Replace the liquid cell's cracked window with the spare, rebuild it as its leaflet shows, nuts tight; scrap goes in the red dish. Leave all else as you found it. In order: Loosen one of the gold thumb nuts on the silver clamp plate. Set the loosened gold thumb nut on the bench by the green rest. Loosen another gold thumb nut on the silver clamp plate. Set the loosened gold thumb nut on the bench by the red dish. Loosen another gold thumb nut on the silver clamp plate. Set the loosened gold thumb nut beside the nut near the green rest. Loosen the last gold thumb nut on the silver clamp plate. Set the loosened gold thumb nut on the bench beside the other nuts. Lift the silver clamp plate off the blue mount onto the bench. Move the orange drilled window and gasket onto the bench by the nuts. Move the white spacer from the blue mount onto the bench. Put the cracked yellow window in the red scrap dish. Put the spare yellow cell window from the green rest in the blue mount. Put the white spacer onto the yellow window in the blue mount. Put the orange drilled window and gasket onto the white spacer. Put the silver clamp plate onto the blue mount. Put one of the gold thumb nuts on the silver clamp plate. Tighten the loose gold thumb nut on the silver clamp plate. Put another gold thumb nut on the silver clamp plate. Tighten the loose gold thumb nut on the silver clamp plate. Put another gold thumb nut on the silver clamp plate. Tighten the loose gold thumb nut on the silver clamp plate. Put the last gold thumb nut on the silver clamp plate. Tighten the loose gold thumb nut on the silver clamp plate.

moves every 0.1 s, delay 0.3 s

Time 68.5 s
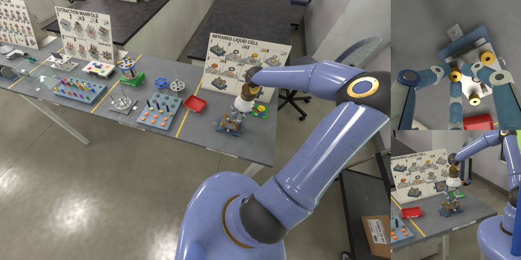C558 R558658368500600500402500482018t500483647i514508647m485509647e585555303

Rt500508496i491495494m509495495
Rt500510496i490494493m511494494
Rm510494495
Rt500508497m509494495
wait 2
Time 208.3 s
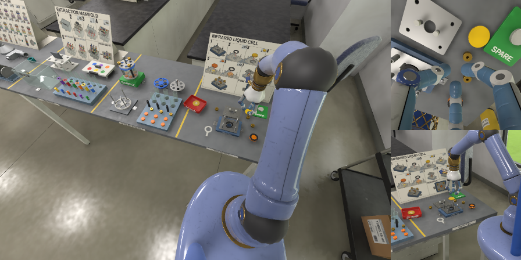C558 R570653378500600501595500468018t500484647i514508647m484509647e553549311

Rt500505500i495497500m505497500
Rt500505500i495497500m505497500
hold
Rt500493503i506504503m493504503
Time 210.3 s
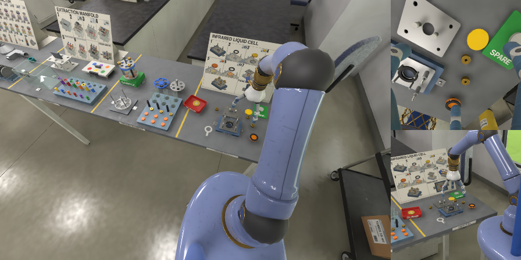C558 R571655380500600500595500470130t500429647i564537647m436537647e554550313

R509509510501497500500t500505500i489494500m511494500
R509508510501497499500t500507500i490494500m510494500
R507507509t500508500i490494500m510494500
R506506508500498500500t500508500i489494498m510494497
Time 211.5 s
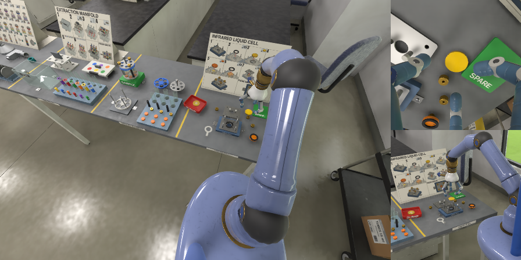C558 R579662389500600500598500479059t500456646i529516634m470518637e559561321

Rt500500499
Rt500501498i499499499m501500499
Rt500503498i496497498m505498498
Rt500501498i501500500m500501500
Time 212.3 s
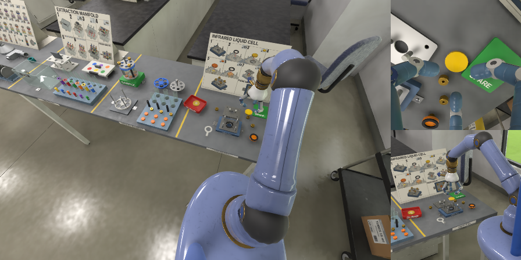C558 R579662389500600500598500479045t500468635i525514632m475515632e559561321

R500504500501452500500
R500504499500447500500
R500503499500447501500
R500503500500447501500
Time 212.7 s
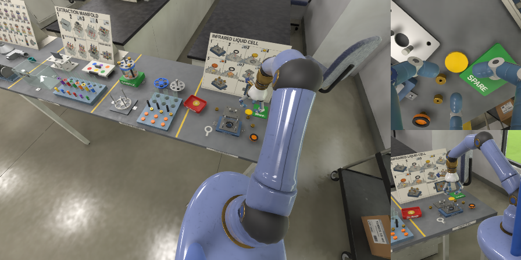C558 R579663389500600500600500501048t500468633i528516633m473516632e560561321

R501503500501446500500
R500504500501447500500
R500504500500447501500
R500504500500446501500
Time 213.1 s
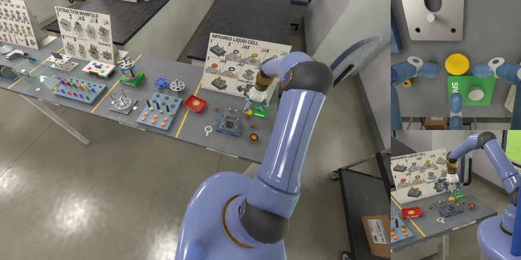C558 R579665389500600500568500574049t500468633i528516633m473516632e566562320

R500503500501457500500
R500501499501479500500
hold
hold
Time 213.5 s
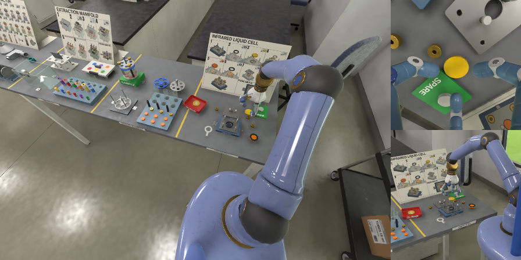C558 R579667389500600500492500600049t500468633i528516633m473516632e572564319

R500500500
R500502500
R500504500e504504501
R500505500499500500500
R501506500
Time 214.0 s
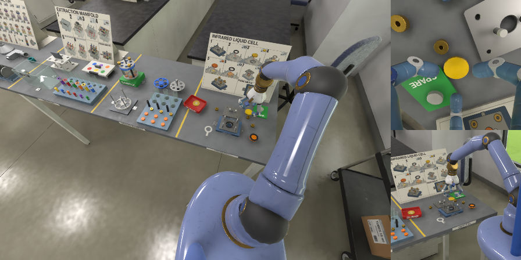C558 R579667389500600500473500596049t500468633i528516633m473516632e574564319

R500506500
R500505500
R500505500
R500505500
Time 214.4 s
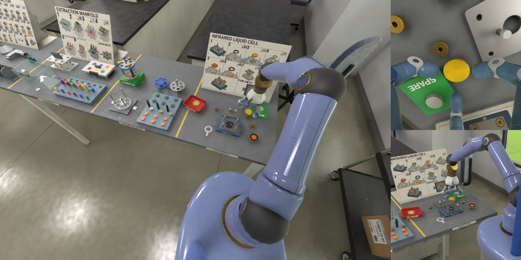C558 R580669389500600499474501596049t500468633i528516633m473516632e575566320

R500505500
R500505500
R500504500
R500503500
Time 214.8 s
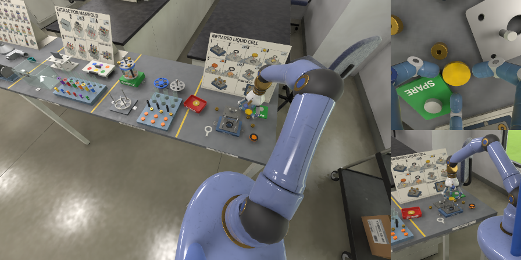C558 R580671389500600499474501596049t500468633i528516633m473516632e575567320

R500502500
hold
hold
hold
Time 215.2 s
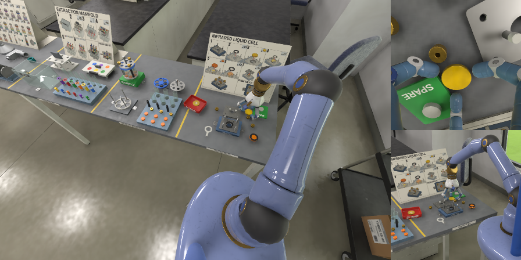C558 R579673389500600500474500596049t500468633i528516633m473516632e575568321

hold
R500500500
R500501500
hold
R500501500
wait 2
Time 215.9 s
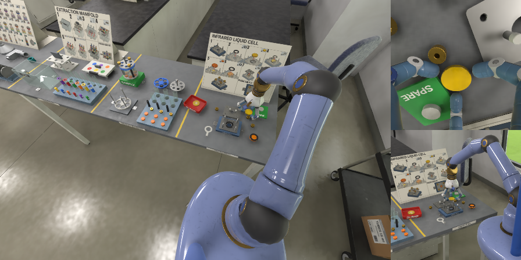C558 R579674389500600500474500596049t500468633i528516633m473516632e575568321

Rt500503499i497499500m503498500
Rt500505499i496498500m504497500
Rt500504500i496498500
Ri496497500m504497500
Rt500505500i496497500m504498500
Rt500506500i496497500m504498500
Rt500502500i499500500m500501500
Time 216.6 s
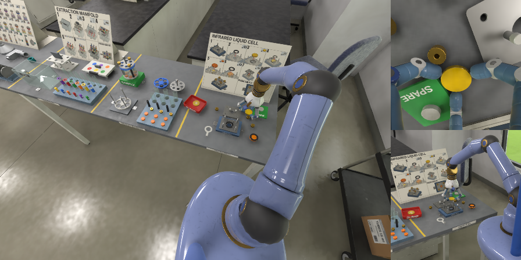C558 R579674389500600500474500596041t500472632i525514633m476514632e575568321

R500501500t500500499i497498498m503498498
Rt500501498i494497496m505497497
hold
R500500499i495498498
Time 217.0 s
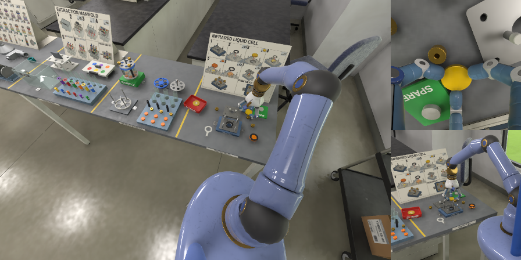C558 R579674389500600500474500596035t500475633i522513633m478513632e575568321

hold
R500501500
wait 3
R501499500
R501497500
R500494500
R500492500
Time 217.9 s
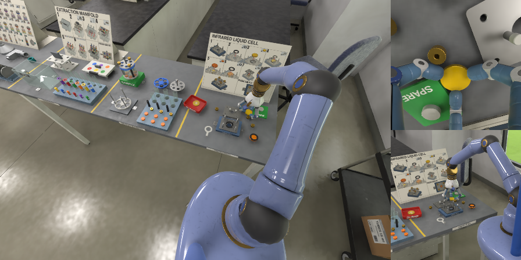C558 R579674389500600500474500596035t500474632i522512632m478512632e575568321

R500491500
R500490500
R500490500
R500491500
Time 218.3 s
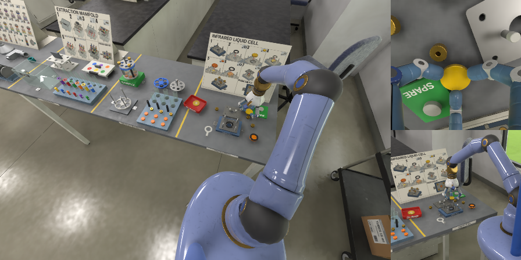C558 R580672389500600500474500596035t500474632i522512632m478512632e575567321

R500491500
R500492500
hold
R499499500
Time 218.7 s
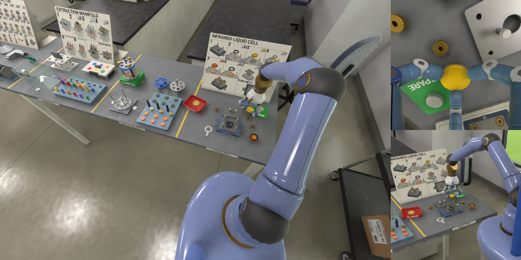C558 R580668389500600500474500596035t500474632i522512632m478512632e575565319

hold
hold
R504499501500513500500
R509500502500528500500
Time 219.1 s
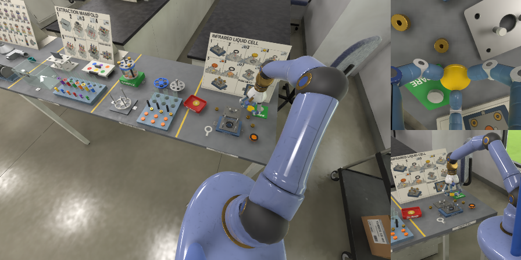C558 R579666389500600500474500596035t500474632i522512632m478512632e574564319

R513500502500540500500
R514500503500548500500
R515499503500552499500
R515500503499553499500i497497498m504498498
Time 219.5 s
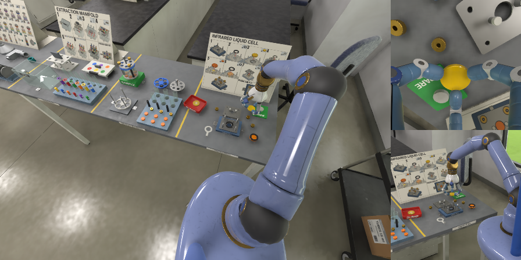C558 R581666390500600500494500600035t500474632i522512632m478512632e574564319

R516500503500552500500
R516500503500552500500
R515499503500553499500
R515500504500552499500
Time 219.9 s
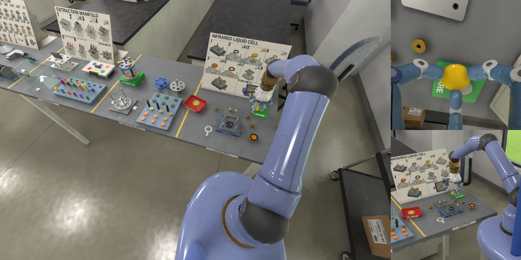C558 R588666391500600500566500575035t500474632i521512632m479512632e570565322

R513502503500546500500e500507505
R511503502500538500500
R506505501500522500500
R502505500
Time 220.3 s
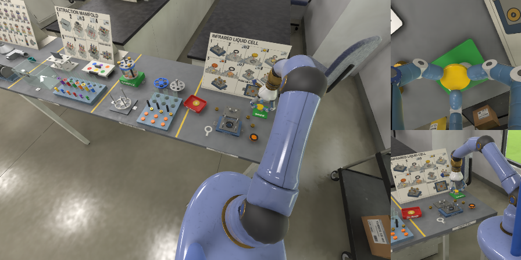C558 R595666392500600500600500505035t500474632i522512632m479512632e568568324

R500503500
R500501500500500499500
hold
R500499500500500500500
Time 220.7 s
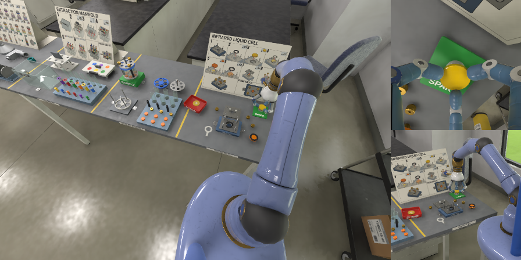C558 R598668393500600500595500469035t500474632i522512632m479512632e568571326

R500500499
R500501499
R500503500
R500504500
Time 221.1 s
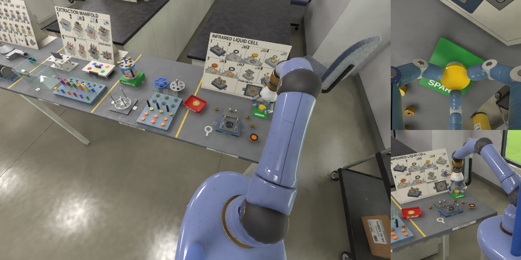C558 R598668393500600500595500468035t500474632i522512632m479512632e568571326

R500503499
R500502499
R500502500t500503499m503497499
R500502500
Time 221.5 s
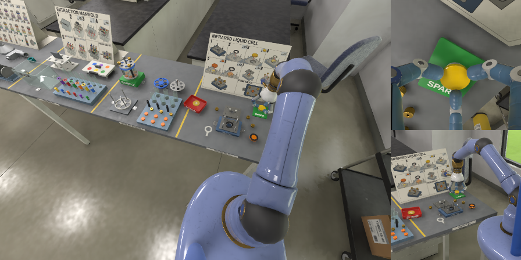C558 R598670393500600500595500469035t500474632i522512632m479512632e568571326

R500502500
hold
R500500500
hold
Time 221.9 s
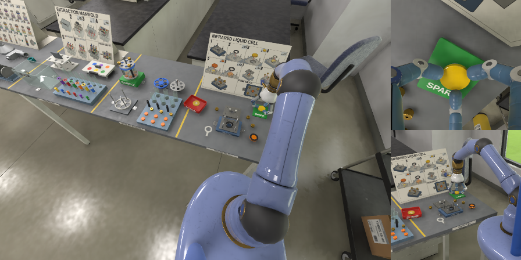C558 R598670393500600500595500469035t500473633i522512632m479512632e568572326

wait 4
Rt500502499i498498499m502499499
Rt500501500i499500500m501500500
Rt500499500i501500500m499500500
Rt500498500i502501500m498501500
Rt500497500
Rt500497500i503502500m497502500
Rt500496500i504503500m495503500
Ri504503500
R500498500m497502500
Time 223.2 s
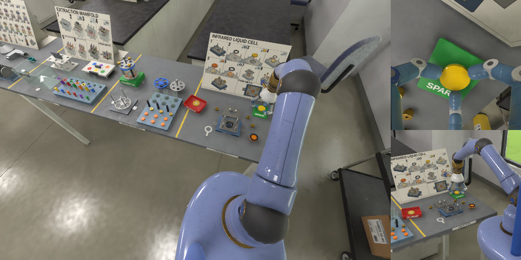C558 R598671393500600500595500469039t500471633i523513632m477512632e568572326

R500496500500500501500
R500493500
R500487500m500501500
R500482500
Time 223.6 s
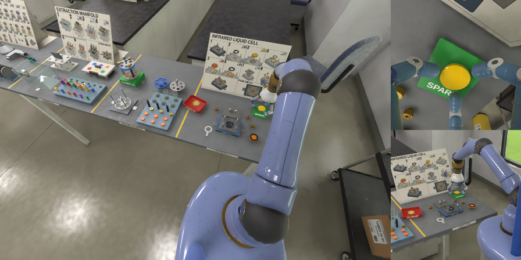C558 R598670393500600500595500469047t500468633i527515632m473515632e568571326

R500477500
R500477500
R500486500
R500497500499500500500
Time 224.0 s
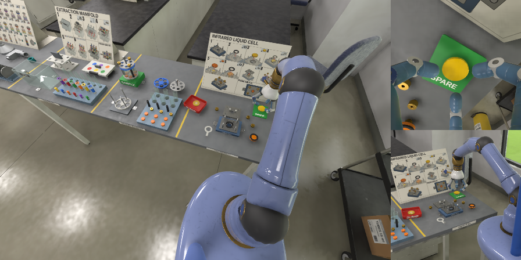C558 R598664393499600500595501469048t500468633i528516632m473516632e568569325

hold
R500500500
Rt500500501i501501501m499500501
Rt500492507i507505507m492504507
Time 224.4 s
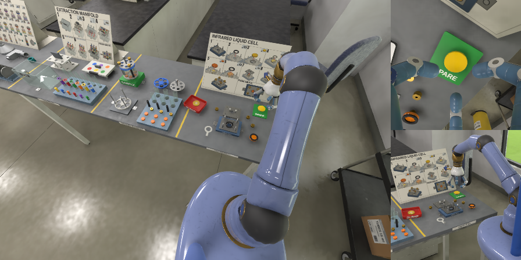C558 R598659393500600500595500469048t500468633i528516632m473516632e567567324

Rt500476514i522513515m478513515
Rt500462514i534520514m465520514
Rt500464507i532518507m469518507
Rt500473500i523513500m477513500
hold
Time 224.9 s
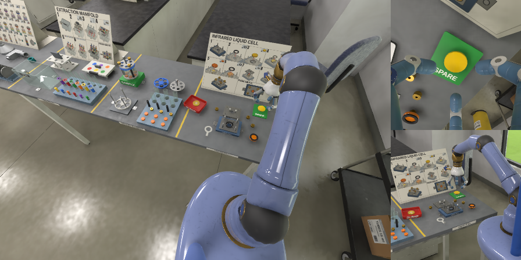C558 R598659393499600500595500468067t500459640i535521640m464521640e568567324

hold
hold
Rt500507500i496498500m503498500
Rt500513500i491495500m508495500
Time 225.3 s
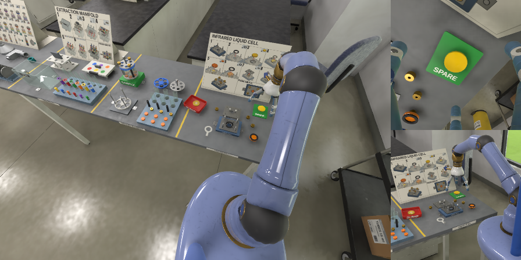C558 R598659393499600500595500468142t500420647i569540647m430540647e568567324

Ri490494500m510494500
Rt500509499i490494499m509495499
Rt500506500i490494500m509495500
Rt500505500i490494500m510495500
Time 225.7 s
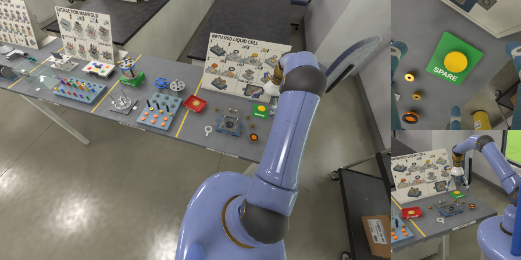C558 R598659393499600500595500468137t500425647i566538647m433539647e568567324

Rt500504500i489494500m510494500
Rt500506500i490494500m510494500
Rt500507500i490494500m510494500
Rt500508500i490494500m510494500
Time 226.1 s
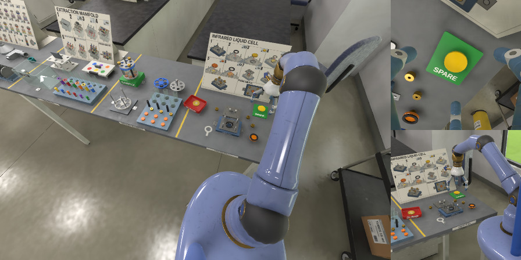C558 R598659393499600500595500468111t500435647i553531647m445532647e568567324

Rt500508500i490494500m510494500
Rt500509500i490494500m510494500
Rt500509500i491495500m511494500
Rt500510500i496497500m505498500
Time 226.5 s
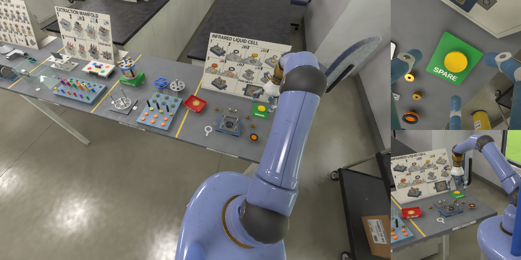C558 R598659393499600500595500468087t500443647i541524647m457525647e568567324

Rt500512500i497498500m505497500
Rt500512500i498499500
Rt500502499i494497498m507496498
Rt500501500i499500500m501499500
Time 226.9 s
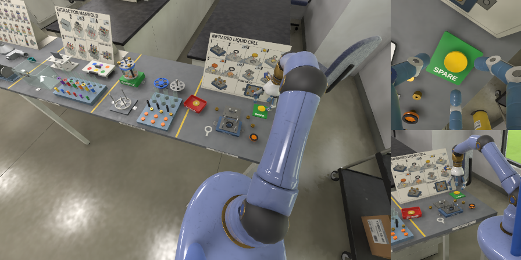C558 R598659393499600500595500468064t500454647i531518647m468519647e568567324

Rt500502500
hold
Rm499501500
hold
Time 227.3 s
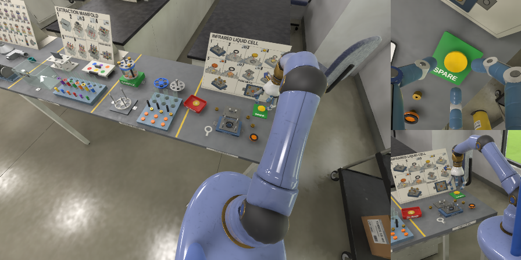C558 R598659393499600500595500468052t500462646i528516646m472516646e568567324

hold
R498511500
R496521500
R497520500
R499514499
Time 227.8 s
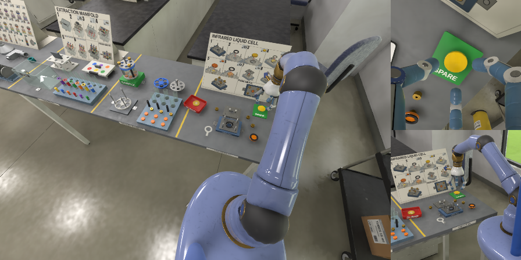C558 R598659393499600500595500468052t500466647i529517647m471517647e568567324

R500509499
R500506500
hold
hold
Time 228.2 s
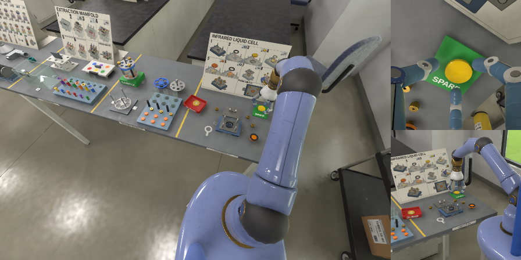C558 R596667393499600499595500469052t500466647i529517647m471517647e568570326

hold
Rt500505500i496497500m504497500
hold
Rt500505500i496497500m504498500
Rt500505500i496498500m504498500
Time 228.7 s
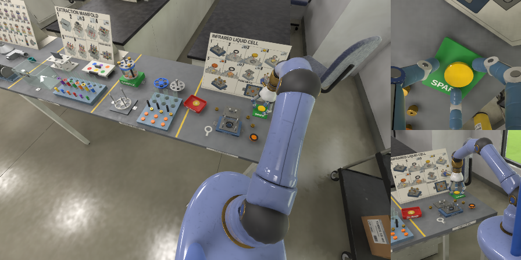C558 R596669393499600500595500469052t500466647i529517647m471517647e568571326

Rt500505500i495498500m504498500
Rt500505500i495498500m504498500
Rt500505500i500500499m500501500
Rt500502499i496498498m504498498
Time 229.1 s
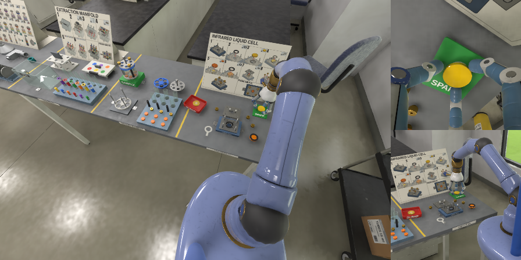C558 R596669393499600500595500469041t500473647i525514647m475514647e568571326

Rt500506497i490495496m510495496
Rt500509496i485491494m515491494
Rt500510496i484491494m515491494
Rt500510496i485492494
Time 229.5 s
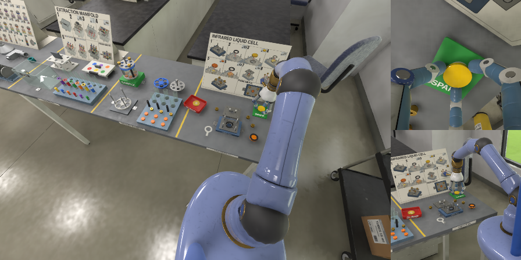C558 R596669393499600500595500469038t500475647i524514647m476514647e568571326

Rm515493494
hold
hold
R501496500
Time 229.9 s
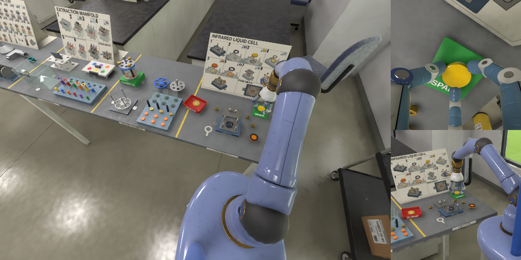C558 R596669393499600500595500469036t500476646i523513646m476512646e568571326

R501491500
R500485500
R499480500
R497473498
R493468496
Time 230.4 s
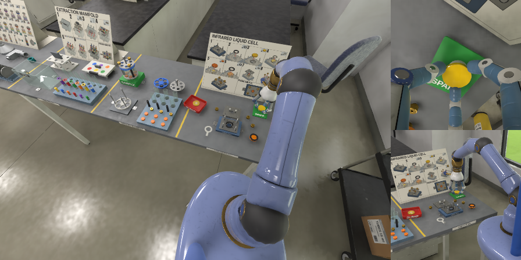C558 R597667393499600500595500469036t500476646i523513646m476513646e568570325

R480477488
R466491480
R460497477
R460499477
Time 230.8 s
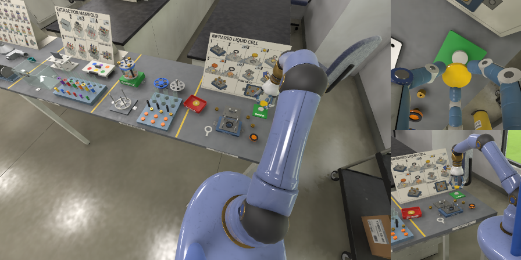C558 R595656392500600500595500468036t500476646i523513646m477513646e566564322

R460499477
R459499477499501500500
R460499477
R460500477m515494494
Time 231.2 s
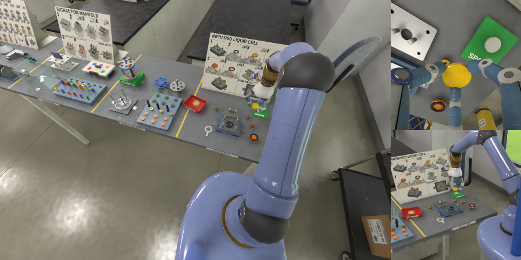C558 R579653383500600500595500469035t500476646i523513646m477513646e557553315

R460500477
R462500478500500500500
R471505483
R482511489
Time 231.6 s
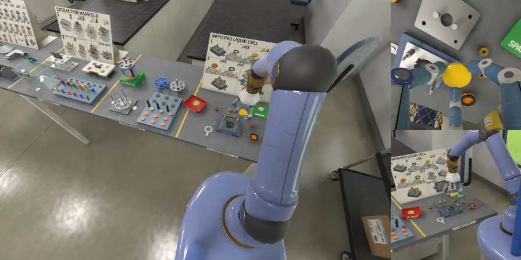C558 R561653373500600500595500468035t500476646i523513646m477513646e548545307

R492512496
R497510499
R500506499
hold
